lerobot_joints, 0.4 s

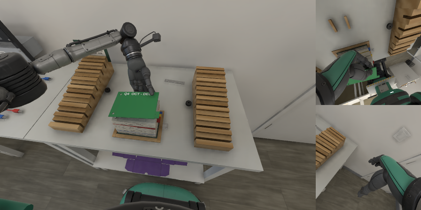R joints 116 105 -84 126 -93 76 -158, 404 -404 258, 1 1 -100, 100 0 1, 96, tips 15 -12 123, 21 106 124, 4 106 125, -13 107 122, -28 104 102. L joints 84 34 -82 71 125 -105 70, 429 79 138, -87 -48 -7, -7 -1 100, 0, tips 15 -40 124, 23 -52 126, 7 -53 125, -10 -43 56, -22 -41 51. Torso joints 224. Base. Head 8 45. Camera 143 11 465, 59 10 -80, 14 -99 -2
{"right_j1.pos": 115.7, "right_j2.pos": 105.3, "right_j3.pos": -83.8, "right_j4.pos": 126.0, "right_j5.pos": -93.0, "right_j6.pos": 75.7, "right_j7.pos": -158.5, "right_grip.pos": 100, "right_thumb_x.pos": 15.0, "right_thumb_y.pos": -12.0, "right_thumb_z.pos": 123.1, "right_index_x.pos": 21.1, "right_index_y.pos": 105.6, "right_index_z.pos": 124.2, "right_middle_x.pos": 4.0, "right_middle_y.pos": 106.3, "right_middle_z.pos": 125.3, "right_ring_x.pos": -12.5, "right_ring_y.pos": 106.7, "right_ring_z.pos": 121.6, "right_little_x.pos": -28.1, "right_little_y.pos": 104.4, "right_little_z.pos": 102.2, "left_j1.pos": 84.3, "left_j2.pos": 33.6, "left_j3.pos": -81.7, "left_j4.pos": 71.1, "left_j5.pos": 124.7, "left_j6.pos": -104.7, "left_j7.pos": 69.6, "left_grip.pos": 0, "left_thumb_x.pos": 14.8, "left_thumb_y.pos": -39.8, "left_thumb_z.pos": 123.9, "left_index_x.pos": 23.5, "left_index_y.pos": -51.8, "left_index_z.pos": 125.5, "left_middle_x.pos": 6.8, "left_middle_y.pos": -52.9, "left_middle_z.pos": 125.2, "left_ring_x.pos": -10.0, "left_ring_y.pos": -43.0, "left_ring_z.pos": 55.9, "left_little_x.pos": -21.7, "left_little_y.pos": -41.5, "left_little_z.pos": 50.7, "t1.pos": 224.3, "forward.pos": 0.0, "left.pos": 0.0, "turn_left.pos": 0.0, "pan.pos": 7.9, "tilt.pos": 45.0}

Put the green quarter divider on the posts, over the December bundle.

{"right_j1.pos": 115.7, "right_j2.pos": 105.3, "right_j3.pos": -83.8, "right_j4.pos": 126.0, "right_j5.pos": -93.0, "right_j6.pos": 75.7, "right_j7.pos": -158.5, "right_grip.pos": 100, "right_thumb_x.pos": 14.9, "right_thumb_y.pos": -12.0, "right_thumb_z.pos": 123.1, "right_index_x.pos": 21.1, "right_index_y.pos": 105.6, "right_index_z.pos": 124.3, "right_middle_x.pos": 3.9, "right_middle_y.pos": 106.3, "right_middle_z.pos": 125.3, "right_ring_x.pos": -12.6, "right_ring_y.pos": 106.7, "right_ring_z.pos": 121.6, "right_little_x.pos": -28.2, "right_little_y.pos": 104.3, "right_little_z.pos": 102.2, "left_j1.pos": 81.9, "left_j2.pos": 34.9, "left_j3.pos": -79.9, "left_j4.pos": 70.9, "left_j5.pos": 126.5, "left_j6.pos": -103.4, "left_j7.pos": 65.9, "left_grip.pos": 0, "left_thumb_x.pos": 16.1, "left_thumb_y.pos": -53.1, "left_thumb_z.pos": 119.2, "left_index_x.pos": 21.5, "left_index_y.pos": -45.2, "left_index_z.pos": 123.0, "left_middle_x.pos": 5.4, "left_middle_y.pos": -45.9, "left_middle_z.pos": 122.4, "left_ring_x.pos": -10.1, "left_ring_y.pos": -43.2, "left_ring_z.pos": 55.8, "left_little_x.pos": -21.4, "left_little_y.pos": -41.5, "left_little_z.pos": 50.6, "t1.pos": 224.3, "forward.pos": 0.2, "left.pos": 0.2, "turn_left.pos": 0.0, "pan.pos": 8.0, "tilt.pos": 44.9}
